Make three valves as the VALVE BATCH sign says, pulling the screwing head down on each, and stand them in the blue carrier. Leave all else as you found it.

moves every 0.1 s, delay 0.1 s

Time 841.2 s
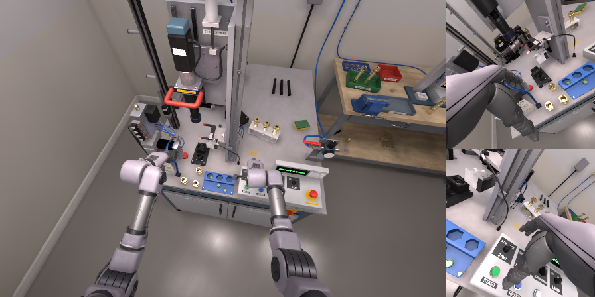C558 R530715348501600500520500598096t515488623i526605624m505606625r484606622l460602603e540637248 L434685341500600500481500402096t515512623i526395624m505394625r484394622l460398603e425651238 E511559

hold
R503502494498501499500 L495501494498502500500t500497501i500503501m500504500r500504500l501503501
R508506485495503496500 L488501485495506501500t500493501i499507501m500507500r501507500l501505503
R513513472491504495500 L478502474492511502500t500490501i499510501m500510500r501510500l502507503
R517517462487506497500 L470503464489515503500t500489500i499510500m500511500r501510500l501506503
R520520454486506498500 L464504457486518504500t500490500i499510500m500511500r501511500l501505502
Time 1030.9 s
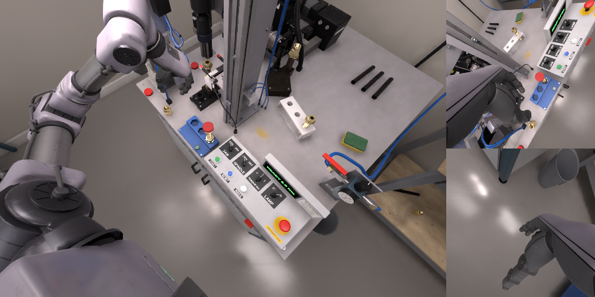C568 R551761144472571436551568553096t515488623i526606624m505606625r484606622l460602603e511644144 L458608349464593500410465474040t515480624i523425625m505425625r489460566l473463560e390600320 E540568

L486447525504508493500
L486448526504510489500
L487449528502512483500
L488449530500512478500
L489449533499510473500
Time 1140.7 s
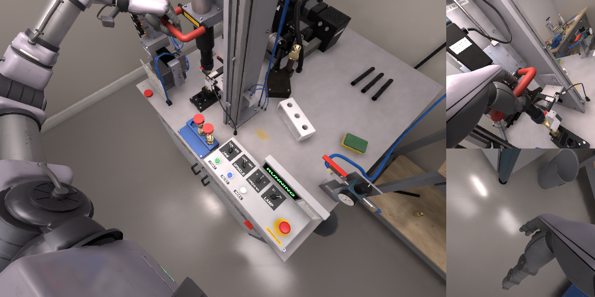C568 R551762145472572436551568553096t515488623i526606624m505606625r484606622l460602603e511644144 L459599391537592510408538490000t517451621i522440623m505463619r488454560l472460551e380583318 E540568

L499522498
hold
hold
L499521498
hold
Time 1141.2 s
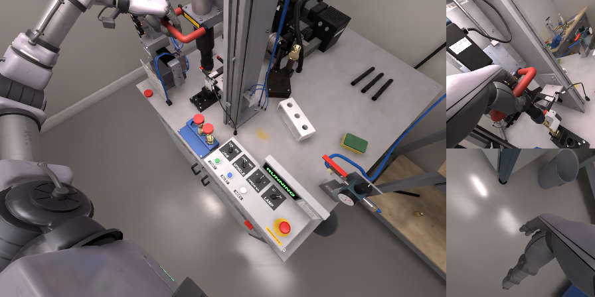C568 R551762145472572436551568553096t515488623i526606624m505606625r484606622l460602603e511644144 L459600391537592510408538490000t517451621i522440623m505463619r488454560l472460551e380583317 E540568

L499522498
hold
hold
L499521499
L499522499
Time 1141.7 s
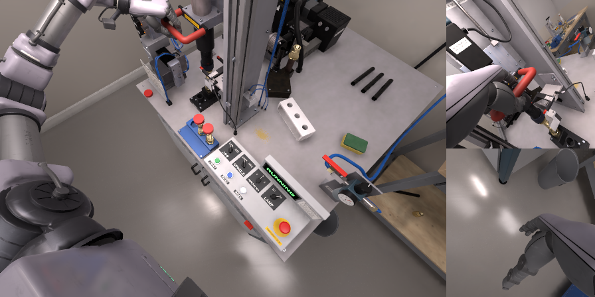C568 R551762145472572436551568553096t515488623i526606624m505606625r484606622l460602603e511644144 L459600391537592510408538490000t517451621i522440623m505463619r488454560l472460551e380584317 E540568

hold
hold
L499521498
hold
L499521498
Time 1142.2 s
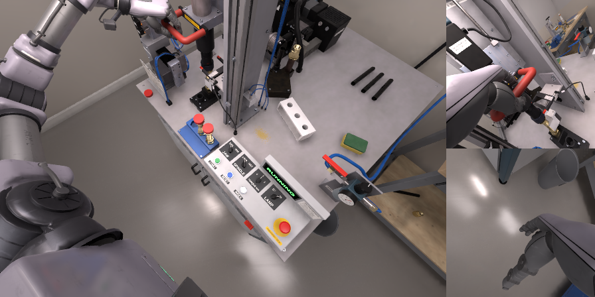C568 R551762145472572436551568553096t515488623i526606624m505606625r484606622l460602603e511644144 L459601391537592510408538490000t517451621i522440623m505463619r488454560l472460551e380584317 E540568

L499522499
hold
hold
L499521499
hold
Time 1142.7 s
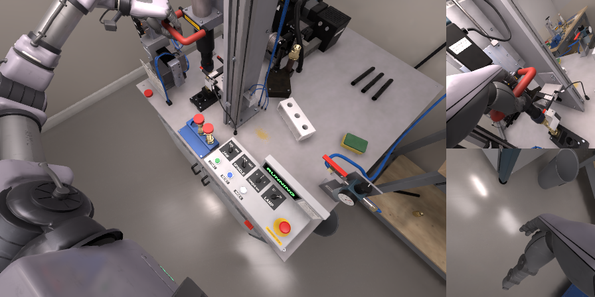C568 R551761145472572436551568553096t515488623i526606624m505606625r484606622l460602603e511644144 L459601392537592510408538490000t517451621i522441623m505463619r488454560l472460551e380584317 E540568

hold
hold
hold
hold
L499520499
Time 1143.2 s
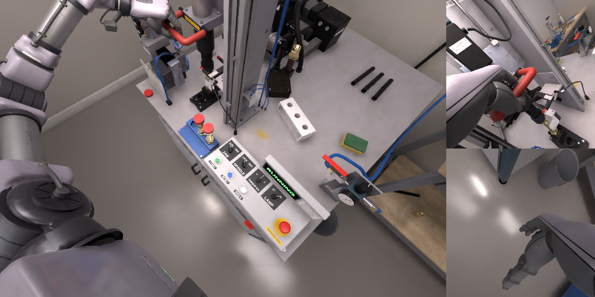C568 R551761145472572436551568553096t515488623i526606624m505606625r484606622l460602603e511644144 L459602392537592510408538490000t517451621i522441623m505463619r488454560l472460551e380584317 E540568

hold
L499520499
hold
L499520499
hold
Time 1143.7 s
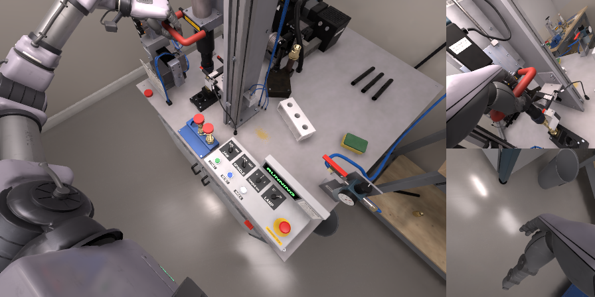C568 R551761145472572436551568553096t515488623i526606624m505606625r484606622l460602603e511644144 L459602392537592510408538490000t517451621i522441623m505463619r488454560l472460551e380584317 E540568

hold
hold
L499519499
L499520499
hold
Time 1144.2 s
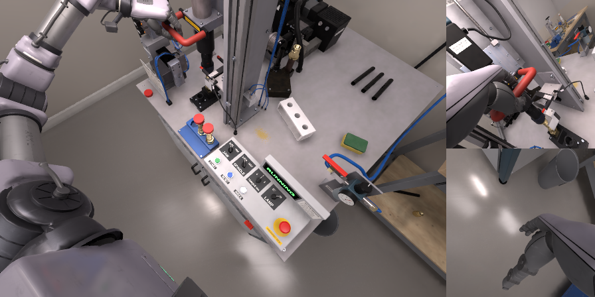C568 R551761145472572436551568553096t515488623i526606624m505606625r484606622l460602603e511644144 L459603392537592510408538490000t517451621i522441623m505463619r488454560l472460551e380584317 E540568

hold
hold
L499519498
L499520498
hold
hold
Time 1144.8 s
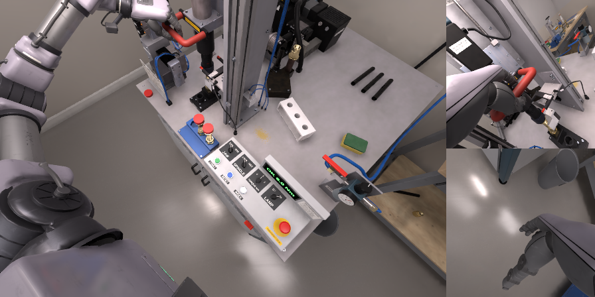C568 R551761145472572436551568553096t515488623i526606624m505606625r484606622l460602603e511644144 L459603391537592510408538490000t518450621i522440623m505463619r488454560l472460551e379584317 E540568

L499513499
L499515499
L499517499
hold
L499510498
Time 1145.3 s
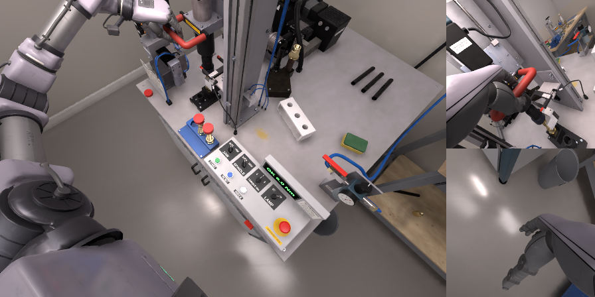C568 R551761145472572436551568553096t515488623i526606624m505606625r484606622l460602603e511644144 L459605392537592509408538490000t518451621i522441623m505463619r488454559l472460551e380585317 E540568

L499499498
L499484499
L499468499
L499453500
L499443500r500502499
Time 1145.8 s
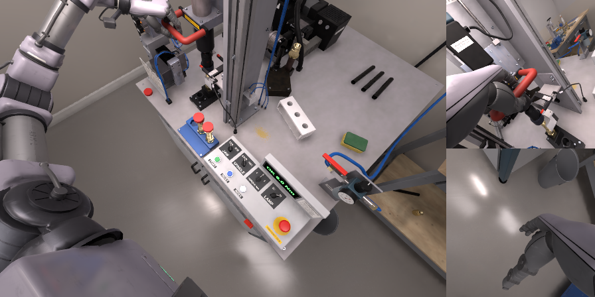C568 R551761144472571436551568553096t515488623i526606624m505606625r484606622l460602603e510643144 L459600392538592506408538488000t517451621i522440623m505462619r488454559l472460551e382586319 E540568

L499440500
L498444500
L498452500
L498459500r500501499
L497460500
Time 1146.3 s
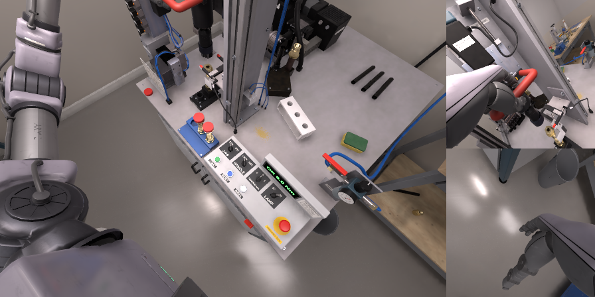C568 R551761144472571436551568553096t515488623i526606624m505606625r484606622l460602603e511643144 L459577392539592506409539487000t517451621i522440623m505462619r488455558l472460551e390585325 E540568

L497469499
L497480499
hold
hold
hold
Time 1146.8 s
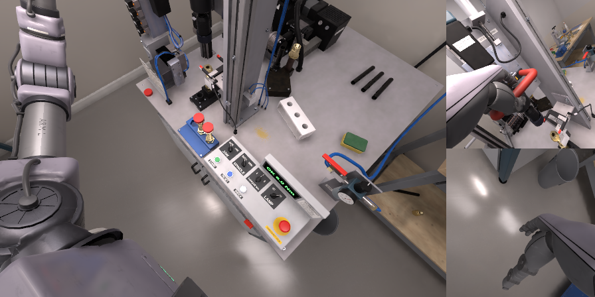C568 R551761144472571436551568553096t515488623i526606624m505606625r484606622l460602603e511644144 L459567392539592506409540487000t517450620i522440623m505462619r488456557l472460551e396583329 E540568

L500501501t502481490i499509497m500504497r500501499
L500502501t500494497i500503499m500501499r500501500
Lt500501500i500499500m500499500r500500501
hold
Li500499500m500499500
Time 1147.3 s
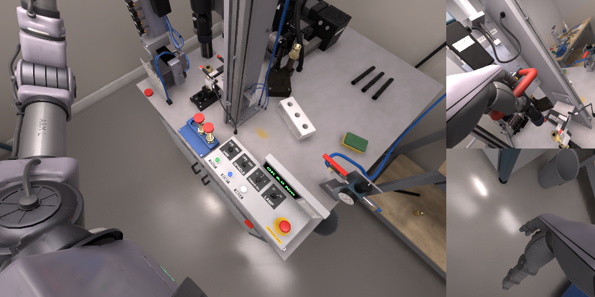C568 R551761144472571436551568553096t515488623i526606624m505606625r484606622l460602603e511644144 L459568392539592506409540487000t518452621i522438623m505461619r488456556l472460551e396583329 E540568

L499500501t499501500m500498500
L497494500t499503500i500497500m500496501
L494487500t498513502i501491501m500486503r500502503l500501503
L492483499t497522503i501484502m500479504r500502505l500501504
L492483498t496528502i502480501m500468502r500501505l500501504
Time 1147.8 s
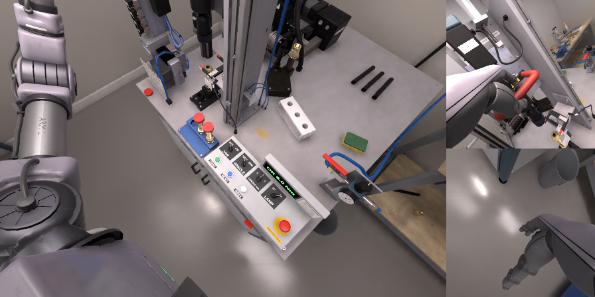C568 R551761144472571436551568553096t515488623i526606624m505606625r484606622l460602603e511644144 L457564392540592506409540487005t517460622i522431624m505450622r488457558l472461553e397582329 E540568

L493482497t498521501i502480499m500472499r500501505l500501505
L495483496500501498500t500509501i501492500m500475498r500502504
L501487489501504494500t501500500i500502500m500496501r500502503l500501503
L508491480502506491500t500498500i499507501m500506502l500501502
L518497468502509489500i499506500m500510502
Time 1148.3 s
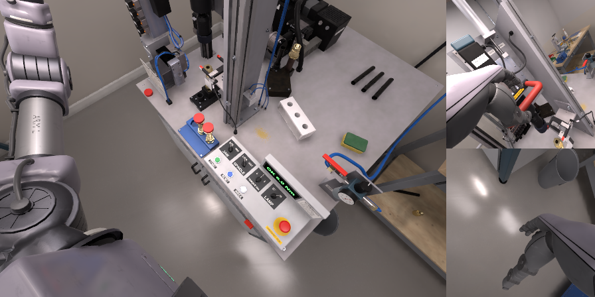C568 R551761144472571436551568553096t515488623i526606624m505606625r484606622l460602603e511644144 L456556388545589505412546491051t515481624i524414625m505417624r489460565l473462559e397579330 E540568

L526505459503513490500i500504500m500506501r500500501
L530518458508514499500i500503500
L532530460514514509500i500503500
L531540465517511516500i500503500
L530548467519508520500i500503500
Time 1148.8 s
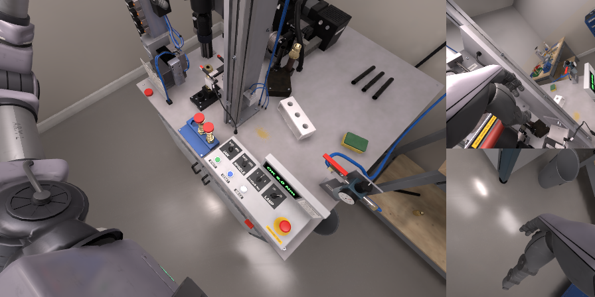C568 R551761144472571436551568553096t515488623i526606624m505606625r484606622l460602603e511644144 L470565368546589508412544518043t515481624i523421625m505426625r489460566l473463560e382576321 E540568

L527551471518504519500i500503500
L526553474516501517500i500503500
L525555475514498513500i500503500
L525553476511496507500
L524552477507494502500
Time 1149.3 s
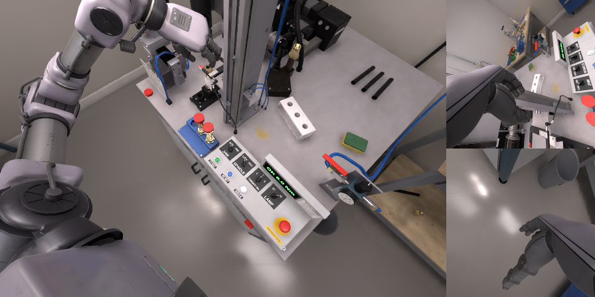C568 R551761144472571436551568553096t515488623i526606624m505606625r484606622l460602603e511644144 L484593354518592535405508529041t515481624i523425625m505426625r489460566l473463560e391595322 E540568

L525554477504492498500
L524553478499492495500
L523553478495492493500
L524554479491493494500
L524553479488494496500
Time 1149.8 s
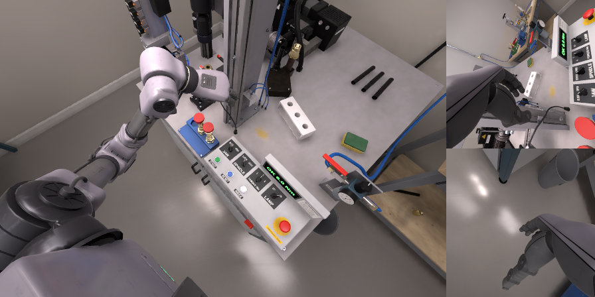C568 R551761144472571436551568553096t515488623i526606624m505606625r484606622l460602603e511644144 L497622342520591536402515515040t515481624i523426625m505426625r489460566l473463560e414634301 E540568

L525553480486494497500
L524554480486494499500
L524554481486494501500
L523551482487494502500
L521546485488495503500
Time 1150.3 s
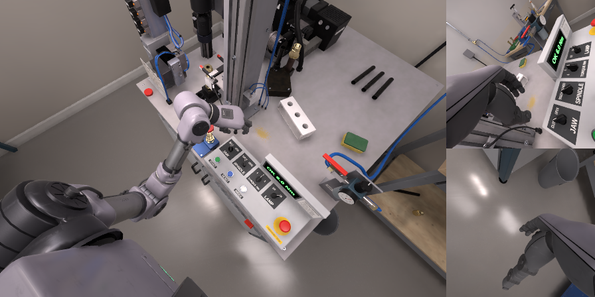C568 R551761144472571436551568553096t515488623i526606624m505606625r484606622l460602603e511644145 L510652330520597514402520499040t515481624i523426625m505426625r489460566l473463560e438650271 E540568

L517539488491497503500
L512532491494498502500
L507524494496498502500
L503513497
L501504500500500500500
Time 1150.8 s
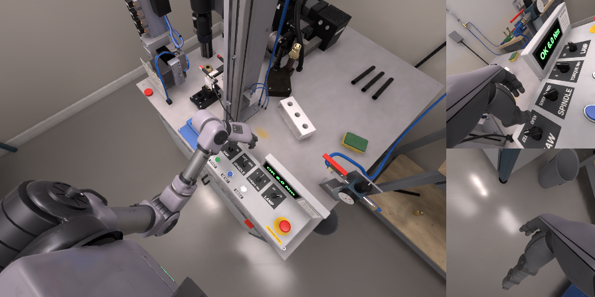C568 R551761144472571436551568553096t515488623i526606624m505606625r484606622l460602603e511644145 L517670324515599501401515491040t515481624i523426625m505426625r489460566l473463560e448651259 E540568

hold
hold
L498505499500500501500
L496511498
L496513499
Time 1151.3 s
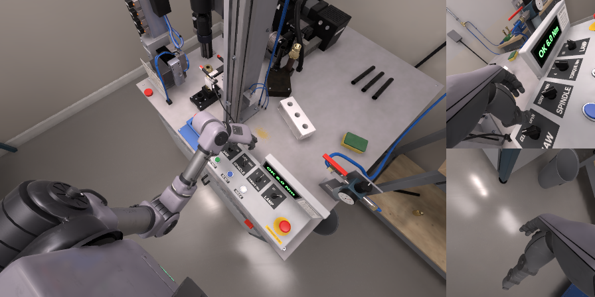C568 R551761144472571436551568553096t515488623i526606624m505606625r484606622l460602603e511644144 L516671324514599501401514492040t515481624i523426625m505426625r489460566l473463560e448651258 E540568

L497513499
L494508498
L490503496
L486501497t500503501
L485501498t501507501
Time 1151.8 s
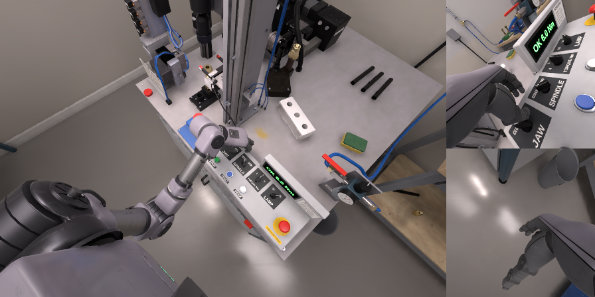C568 R551761144472571436551568553096t515488623i526606624m505606625r484606622l460602603e511644144 L513675323515599501401515492033t515474623i523426625m505426625r489460566l473463560e443652256 E540568

L485502501t500510502
L489501504t499510501
L492500507t498508501
L495500507
L497500505
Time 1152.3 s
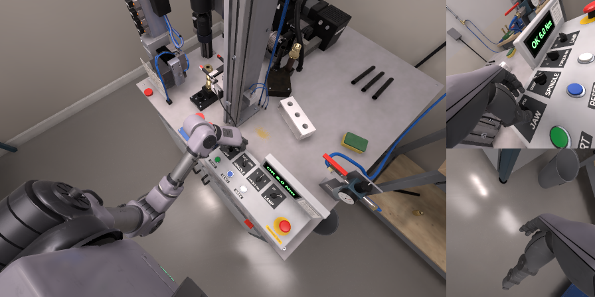C568 R551761144472571436551568553096t515488623i526606624m505606625r484606622l460602603e511644144 L508676324514599501401514492042t516483625i523426625m505426625r489460566l473463560e436652259 E540568

Lt498502500
Lt498499500
Lt498498499
Lt499496499
Lt499496499
L501496500t499495500
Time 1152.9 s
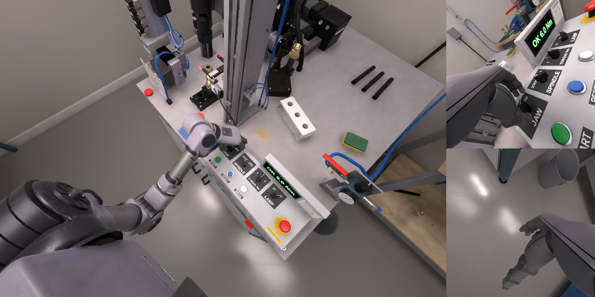C568 R551761144472571436551568553096t515488623i526606624m505606625r484606622l460602603e511644145 L507676325514599501401514492045t515485624i523426625m505426625r489460566l473463560e435652260 E540568

L501490499t499494500
L501484499499499500500
L499479502497496498500t499494499
L494475507492492496500
L488474512486487494500t501500500
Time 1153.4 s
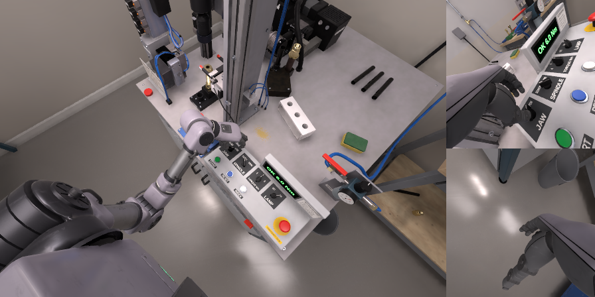C568 R551761144472571436551568553096t515488623i526606624m505606625r484606622l460602603e511644144 L507668325516599498402516487038t514479624i523426625m505426625r489460566l473463560e434652261 E540568

L482473518482483493500t501502500
L478472523480480492500
L472472528481480493500
L466474533484482495500
L461477539489485497500
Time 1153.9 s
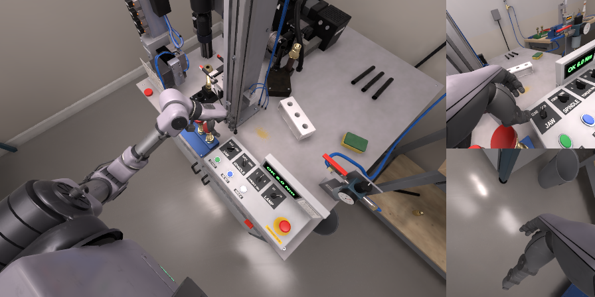C568 R551761144472571436551568553096t515488623i526606624m505606625r484606622l460602603e511644145 L496653336532591475415516451040t515480624i523426625m505426625r489460566l473463560e406642282 E540568

L460483542497489500500
L459486544502491502500
L460490546505492504500
L462491548506491505500
L467492549505488504500
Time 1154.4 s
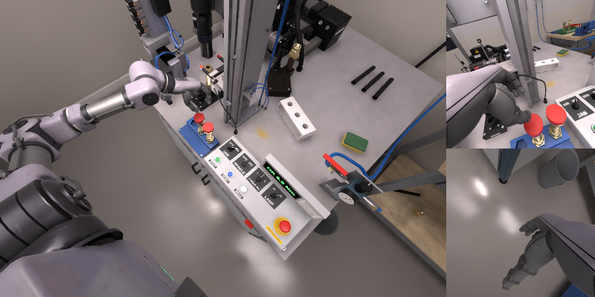C568 R550761144471571436551568553096t515488623i526606624m505606625r484606622l460602603e511644144 L475645360534592480425513435040t515481624i523426625m505426625r489460566l473463560e376606303 E540568

L471493552506485501500
L475494554508484499500
L483495553511486499500
L494497551516490501500
L507500547519496506500
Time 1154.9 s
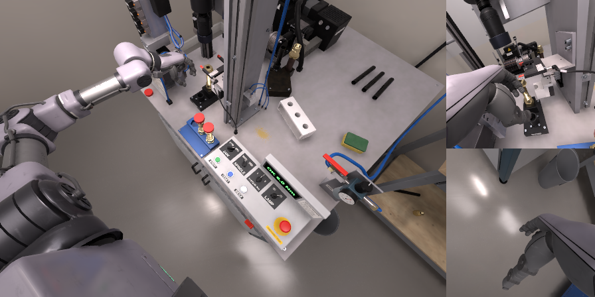C568 R550761144471571436551568553096t515488623i526606624m505606625r484606622l460602603e511644144 L462641389536593503443524421040t515481624i523426625m505426625r489460566l473463560e376600306 E540568

L519503544518503512500
L526506540511506515500
L526509534499505514500
L521512525488504510500
L515513515481503505500
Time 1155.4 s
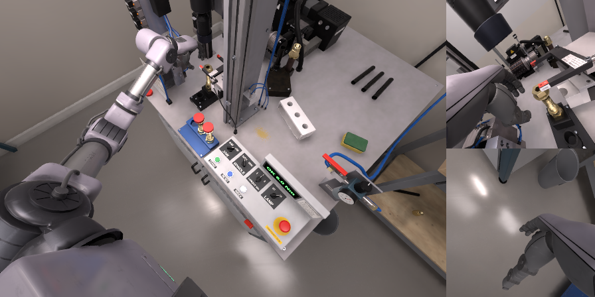C568 R551761144472571436551568553096t515488623i526606624m505606625r484606622l460602603e511644144 L470644411518597515434523428040t515481624i523426625m505426625r489460566l473463560e410623313 E540568

L510512508480502501500
L506510503482500498500
L505510499487499497500
L507511496493500498500
L507509495497500500500
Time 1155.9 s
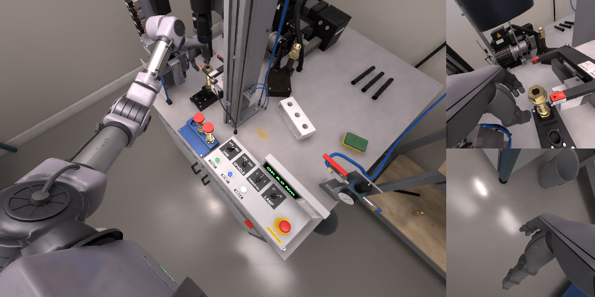C568 R551761144472571436551568553096t515488623i526606624m505606625r484606622l460602603e511644144 L474651413519597484433501426040t515481624i523426625m505426625r489460566l473463560e430614325 E540568

L504505497
hold
hold
hold
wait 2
L500500499
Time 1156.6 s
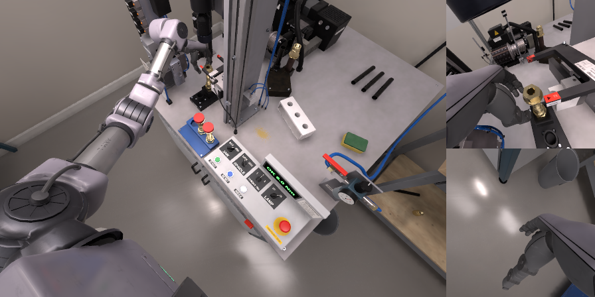C568 R551761144472571436551568553096t515488623i526606624m505606625r484606622l460602603e511644144 L476652412519597483433500426040t515481624i523426625m505426625r489460566l473463560e432614325 E540568

hold
hold
hold
L508510494500500499500t500499500i500501500m500502500
L514519489t500496500i500504500m500505500
L513518489499500499500i500504500
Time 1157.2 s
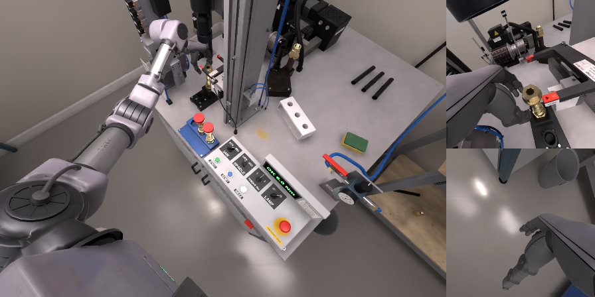C568 R551761144472571436551568553096t515488623i526606624m505606625r484606622l460602603e511644144 L477654411519597483433500426040t515480624i523426625m505426625r489460566l473463560e432616323 E540568

L508509494t500496500i500504500m500505500
L503503498t500497500i500504500m500505500
Lt500497500i500504500m500505500
Lt500497500i500504500m500505500
Lt500497500i500504500m500505500
